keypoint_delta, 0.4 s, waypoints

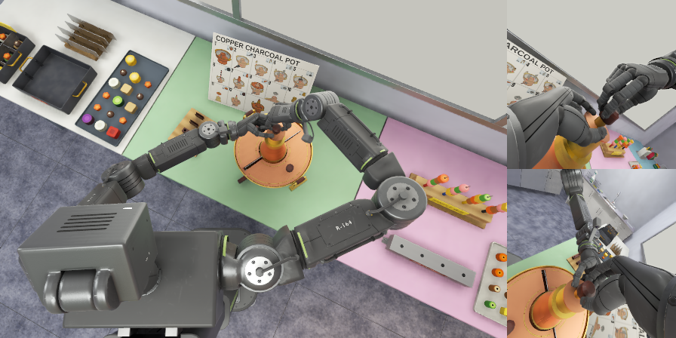R 73 863 367, 1 100 -1, -95 1 30, 19, tips 12 25 104, 20 57 105, 5 54 105, -9 33 53, -18 33 48. L 61 895 370, 90 4 -43, -43 1 -90, 14, tips 18 -21 104, 16 -60 106, 5 -37 62, -8 -34 55, -17 -33 49. Base. Camera 1228, 0 96 26, 100 0 0

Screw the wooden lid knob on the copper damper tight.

R500501500471501489527500509t502510497i499492498m500494498r500500498l501500497 L500507500497502497501503505t495502501i496500500m500500499r500500500l500500500 B500500500
